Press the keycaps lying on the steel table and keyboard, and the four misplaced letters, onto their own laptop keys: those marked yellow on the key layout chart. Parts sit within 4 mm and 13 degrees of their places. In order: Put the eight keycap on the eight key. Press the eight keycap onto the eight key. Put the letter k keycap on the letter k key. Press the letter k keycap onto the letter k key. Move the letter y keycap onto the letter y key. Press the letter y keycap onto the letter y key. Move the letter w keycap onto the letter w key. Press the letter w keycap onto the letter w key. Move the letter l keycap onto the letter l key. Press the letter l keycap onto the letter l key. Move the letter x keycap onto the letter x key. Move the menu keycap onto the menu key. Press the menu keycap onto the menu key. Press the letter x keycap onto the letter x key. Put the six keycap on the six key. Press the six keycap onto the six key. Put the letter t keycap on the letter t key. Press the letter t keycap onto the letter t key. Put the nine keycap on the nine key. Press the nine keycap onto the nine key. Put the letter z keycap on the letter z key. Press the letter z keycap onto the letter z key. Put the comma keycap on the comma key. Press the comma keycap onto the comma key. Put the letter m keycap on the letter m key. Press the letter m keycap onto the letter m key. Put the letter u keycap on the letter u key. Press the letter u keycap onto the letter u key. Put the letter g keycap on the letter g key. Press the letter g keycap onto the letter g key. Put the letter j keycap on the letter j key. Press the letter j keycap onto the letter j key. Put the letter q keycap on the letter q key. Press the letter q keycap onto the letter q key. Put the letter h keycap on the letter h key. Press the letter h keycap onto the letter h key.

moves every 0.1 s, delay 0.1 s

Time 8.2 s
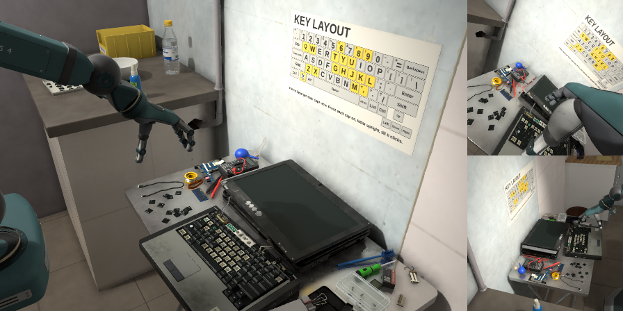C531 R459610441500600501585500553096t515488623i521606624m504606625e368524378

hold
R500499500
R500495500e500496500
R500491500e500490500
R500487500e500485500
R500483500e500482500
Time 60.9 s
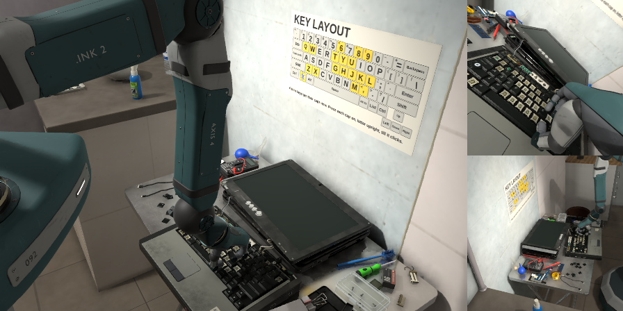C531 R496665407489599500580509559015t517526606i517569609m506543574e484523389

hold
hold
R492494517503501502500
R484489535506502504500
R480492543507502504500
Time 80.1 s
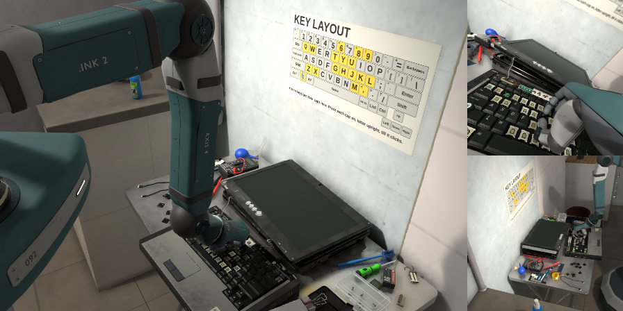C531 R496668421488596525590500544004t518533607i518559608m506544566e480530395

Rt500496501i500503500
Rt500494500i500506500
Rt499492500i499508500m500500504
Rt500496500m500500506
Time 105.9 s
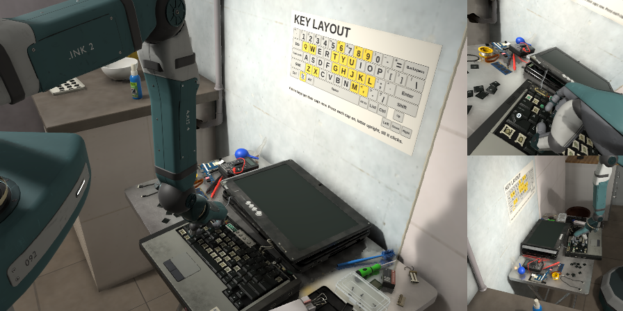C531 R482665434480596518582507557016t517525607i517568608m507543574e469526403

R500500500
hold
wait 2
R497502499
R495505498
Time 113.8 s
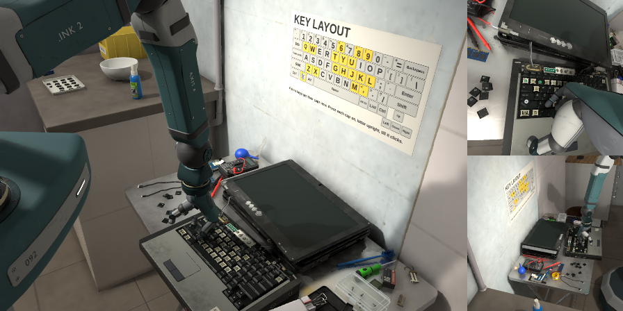C531 R471658429440580504580560496045t515506621i515588622m507543574e465515403

R501494498
R501492498
R500494499
hold
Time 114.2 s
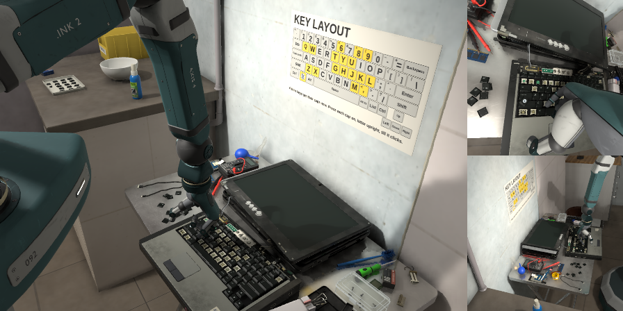C531 R471656429440580504580560496045t515506621i515588622m507543574e465513402

hold
hold
hold
R504502500507490495500t500506495i501490487
R507504499514480489500t501512486i501488486
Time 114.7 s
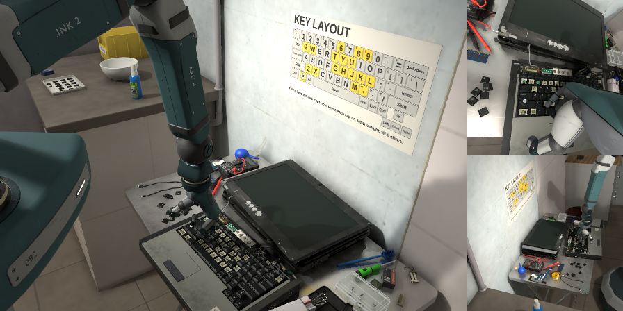C531 R471656429441581503581559499044t515506621i515587622m507543574e465512401

R507504498516478485500t501512487i501490488
R507504499516478483500t501509491i501492496
R507505499514479482500t501507496
R507505499513479480500i501495500
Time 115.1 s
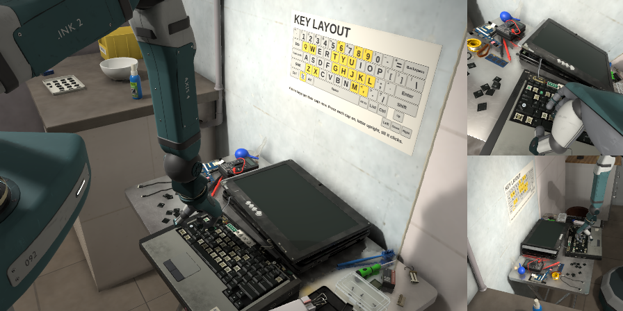C531 R475658429459591506585536538024t517519607i517573608m507543574e466513401

R506505499513480479500t500503500i500496500
R506504499511483479500t500501500
R503503499506490487500
R501501499502497495500t500499499
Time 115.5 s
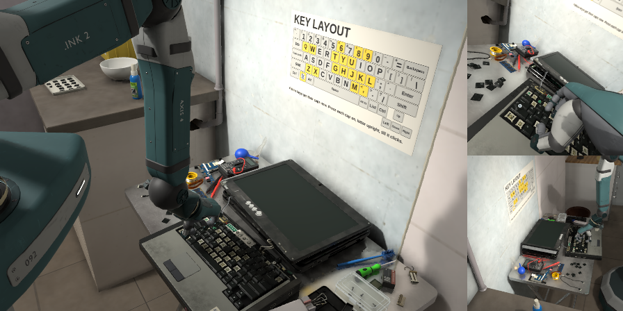C531 R479660428485598514576503564017t517524607i517568608m507543574e468519402

Rt500501499i500498499m500500498
R499500500500500500500t500501500i500499499m499500500
Ri500499499m500500498
R500500500t500501500i500499500m500500498
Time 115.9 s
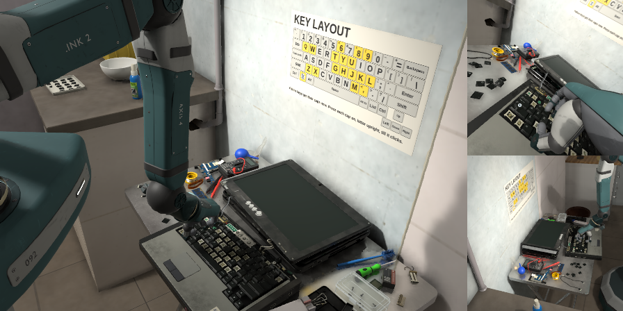C531 R479660429487598514575501566016t517524606i517567607m506543574e469521402

Rt500502500i500501500m500500501
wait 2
R496507504500499500500
R493514508500498500500
R493515507500498500500
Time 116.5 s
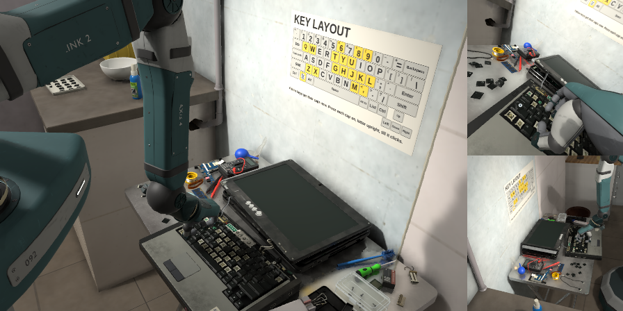C531 R479661429486598514575501566014t517526606i517567607m506543574e468522403

R495513505500498500500
R498510503
R499507501
R499504500
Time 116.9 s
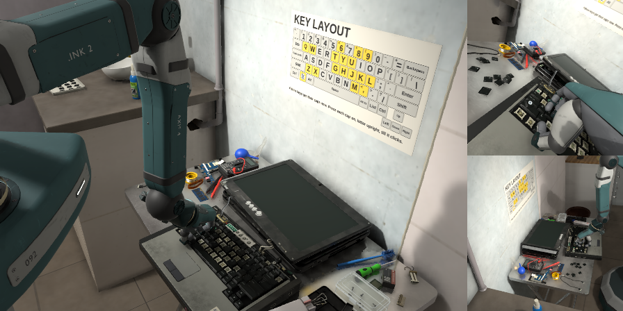C531 R476667432486598514573501568014t517526606i517568607m506543574e467528405

Ri500500501
hold
hold
Rt501504500i500495500
hold
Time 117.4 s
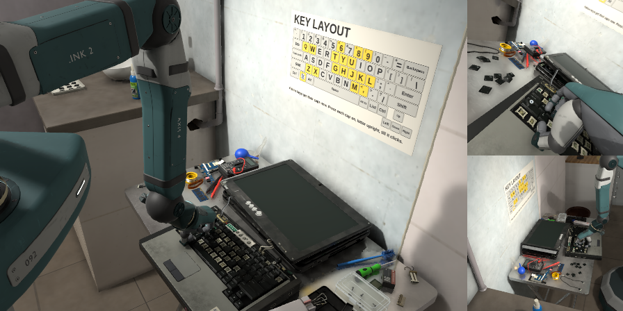C531 R476668432486598514573501568014t517527606i517567608m506543574e467529405

Rt501504500
Rt500503500i500495500
Ri501495500
Rt500498500
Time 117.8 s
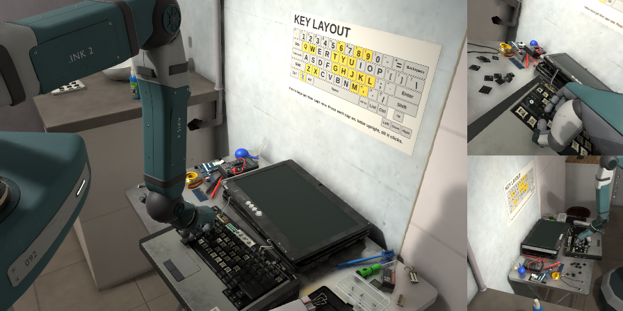C531 R476668432486598514573501568008t518531606i518563608m506543574e467529405

Rt500496500i501495500
Rt500500499i500499500m500500499
Rt500501500i500500499m500500497
Rt500503500i500500499
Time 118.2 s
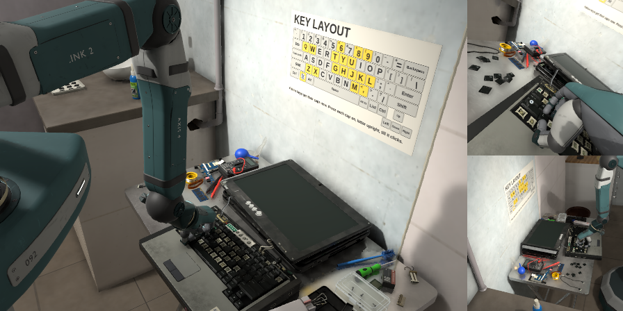C531 R476668432486598514573501568007t518529606i519559608m506543574e467529405

Rm500500497
Rm500500498
Rm500500498
Ri500498500
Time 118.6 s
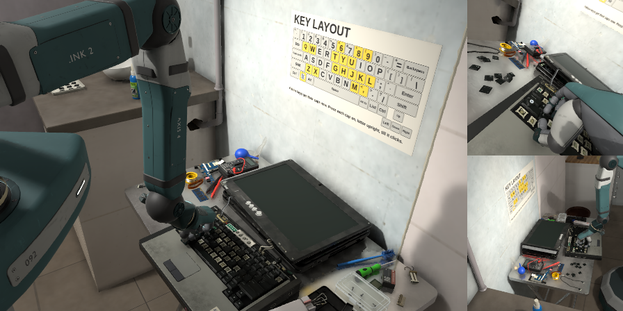C531 R476668432486598514573501568005t518532606i519560607m506543571e467529405

hold
hold
R501499500
R501495500
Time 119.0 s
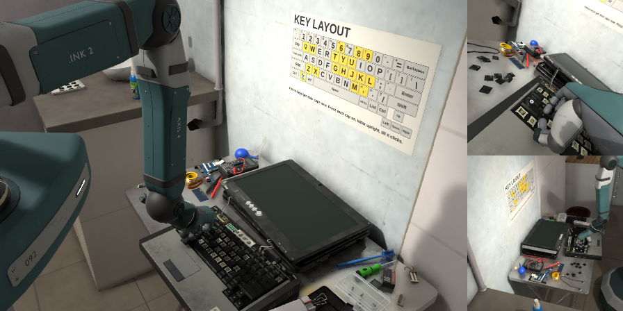C531 R476668432486598514573501568005t518532606i518560608m506543569e467529405

R500489500
R500481500
R500481500
R500490500
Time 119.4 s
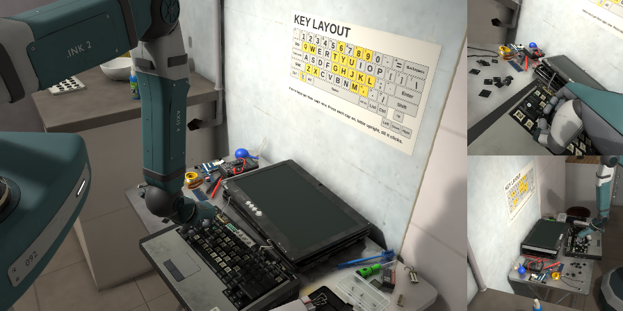C531 R476663432486598514573501568005t518532606i518560608m506543569e466524404

hold
hold
R513500487499502498500
R525500475498503496500
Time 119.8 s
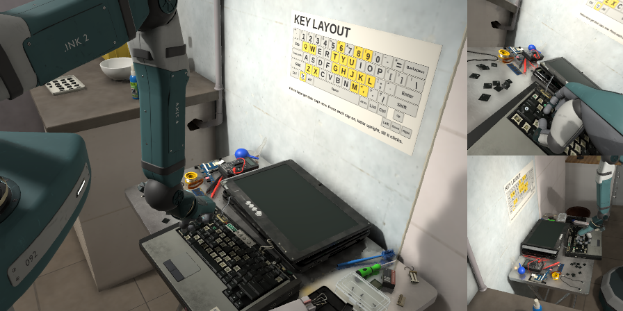C531 R476661432486598514573501568005t518532606i518560608m506543569e466521404

R530500471497504496500
R530500470497504496500
R530501470496504496500
R530503470496504497500
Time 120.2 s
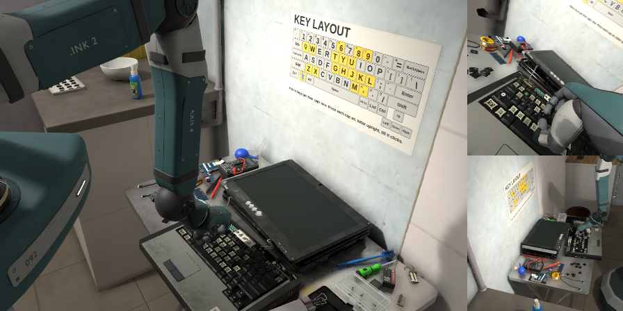C531 R488661420492599511577499564005t518532606i518560608m506543569e476521397

R530508471496504497500
R527513473497504497500
R516510483498502498500
Ri500497499
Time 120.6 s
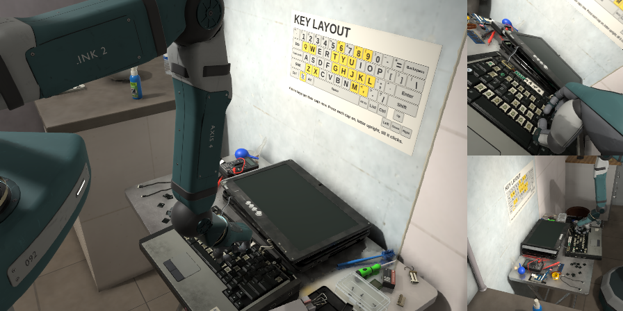C531 R500664408497600506581499559005t518532606i518560608m506543569e485524388

hold
R501499499
hold
hold
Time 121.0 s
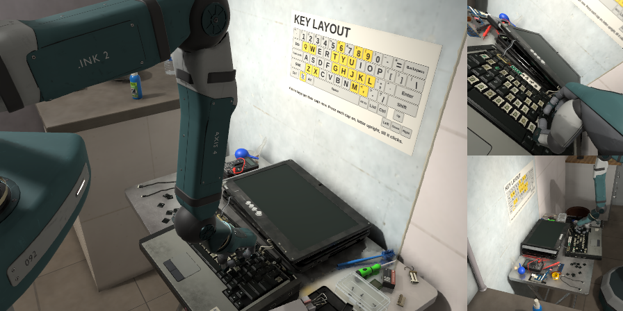C531 R502665406498600505581499559005t518532606i518559608m506543569e486525387

hold
R500504499498496498500
R500508499496493497500
R500507500497495498500
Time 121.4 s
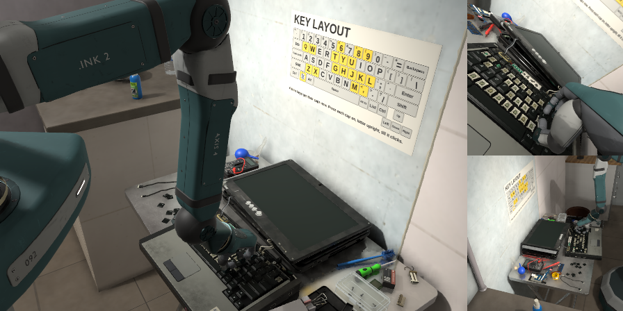C531 R502666406500600503579499562005t518532606i518559608m506543569e486526387

R500505500
hold
hold
hold
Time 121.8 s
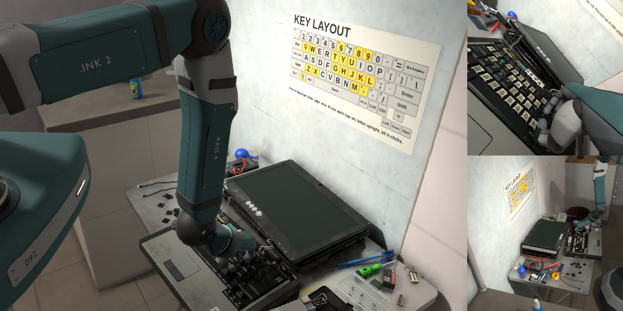C531 R502668406501600501577499564005t518532606i518559608m506543569e486528388

Ri500499500
Ri500500501
Rt500498500i500502500
Rt500495501i500505500
Rt500493501i499509500m500500501
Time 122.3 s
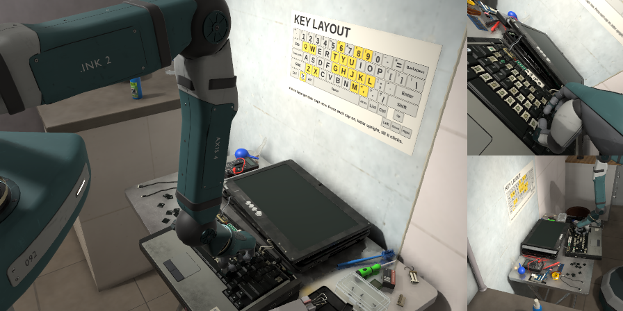C531 R502668406501600501577499564005t518531606i518559608m506543569e486527388

Rt499492502i498510500m500500502
Rt499493501i499508500m500500504
Rt499495500i499506500
Rm500500503
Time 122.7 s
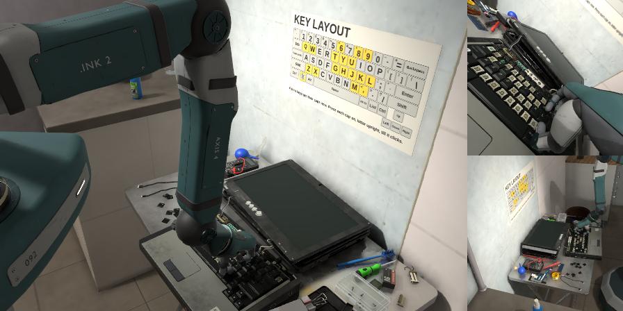C531 R502668406501600501577499564017t517524607i517569608m506543571e486527388

Rt499499499i499501500
R499499500
R499495500t499500500i500499500
R498493497498500502500t500501499i500498500
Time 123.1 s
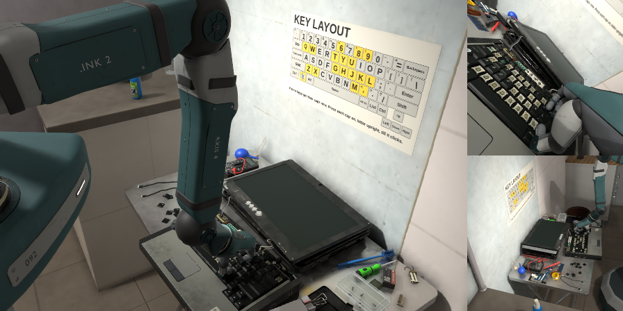C531 R502667406501600501577499564021t516522606i517571607m506543574e486527388

R494494492495501506500t501504500i500497500
R494497491495501506500
R497499495i500498500
hold
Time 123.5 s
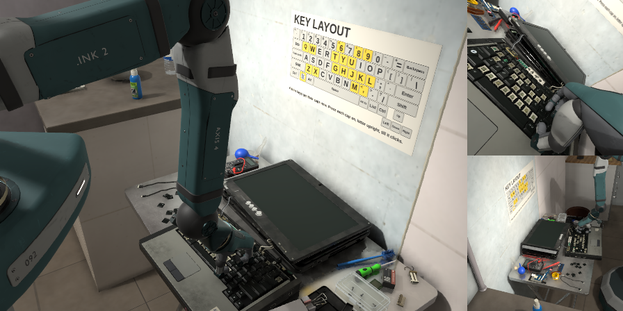C531 R500665403494600496577507563016t517525606i517569607m506543574e486523387

hold
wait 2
R497502500
R494505499500499500500
R495505499
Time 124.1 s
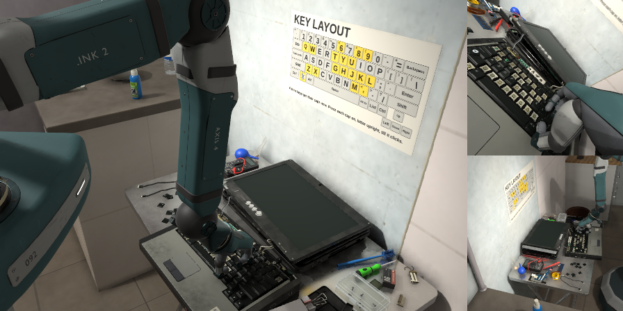C531 R499666403494600496577508564015t517526606i517568607m506543574e486523387

R498503500
hold
R500501500
R500501500
R500501500
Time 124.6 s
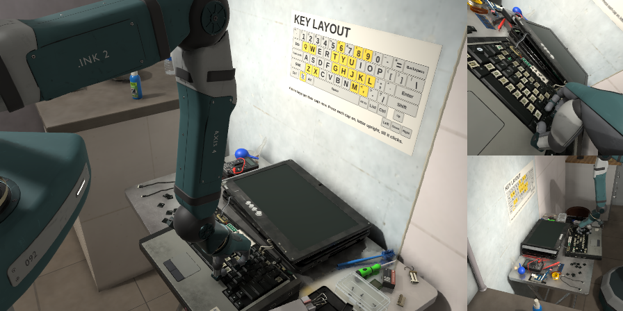C531 R498667403494600495576508564015t517526606i517568607m506543574e486525387

R500501500
R500501500
R500501500i500500501
hold
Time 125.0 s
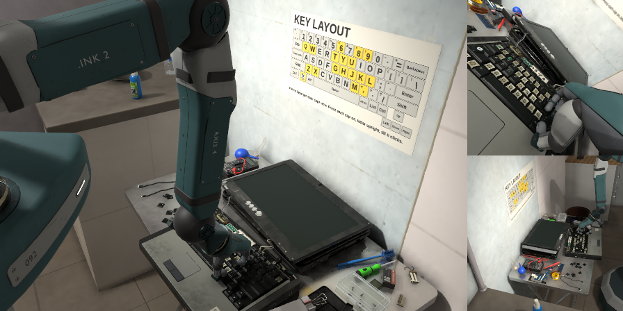C531 R498668403494600495576507564015t517526606i517568607m506543574e486525388

hold
hold
R499499500
R500496500
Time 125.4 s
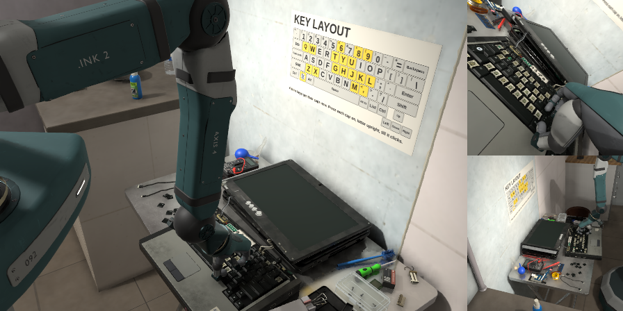C531 R498667403494600496576507564015t517526606i517567608m506543574e486525387

R503494500
R505494501500501500500
hold
hold
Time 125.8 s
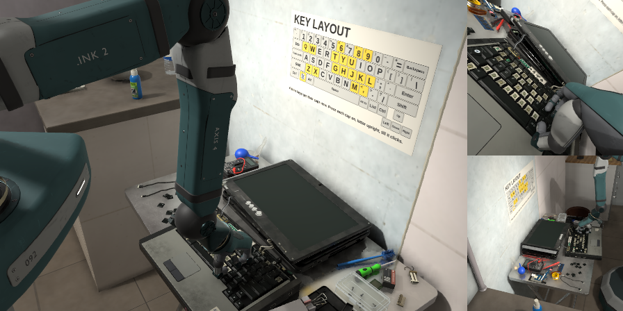C531 R499665403494600496577508564015t517526606i517568608m506543574e486523387

hold
hold
hold
R492494518503501502500
R484489536507503504500
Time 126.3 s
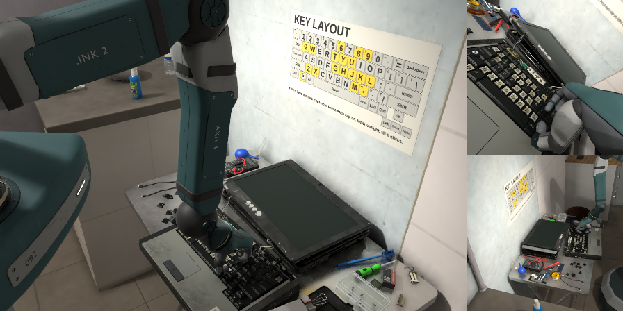C531 R499665404493600496577508563015t517526606i517568608m506543574e486523387

R480492543508504506500
R479498544508504507500
R479505544508504507500
R480510540507504506500
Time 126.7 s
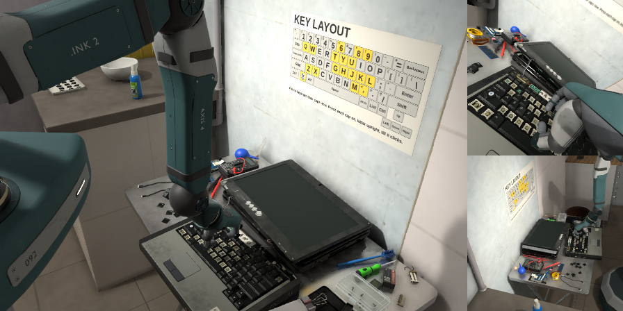C531 R490663423485599508580507560015t517526606i517568608m506543574e477521396

R487508525505503504500
R495502509
hold
hold
